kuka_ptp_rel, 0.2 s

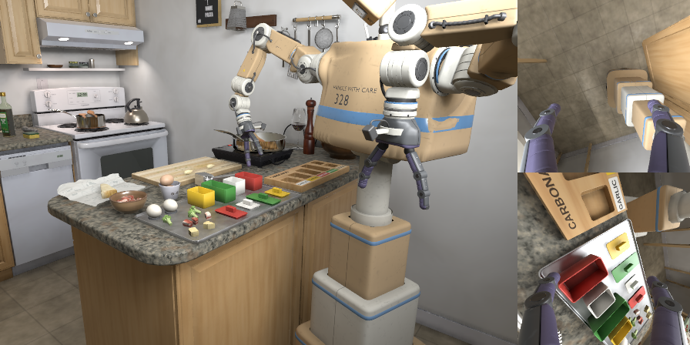R joints -2 117 -65 110 -13 39 22, 132 -485 1033, 2 52 -86, 17 84 51, 126, tips 0 -74 146, 0 74 147. L joints 114 47 -102 133 -84 16 -95, 295 284 1140, 0 0 -100, 0 -100 0, 126, tips 0 75 146, 0 -74 147. Torso joints 659. Base. Camera 912 747 1376, -53 -81 -27, -84 54 1

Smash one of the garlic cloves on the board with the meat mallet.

R: PTP_REL {A1 -3.92, A2 6.03, A3 3.55, A4 -1.68, A5 -1.03, A6 -5.86, A7 -7.01}
L: PTP_REL {A1 0.05, A2 0.03, A3 0.02, A4 0.05, A5 -0.01, A6 0.04, A7 0.02}
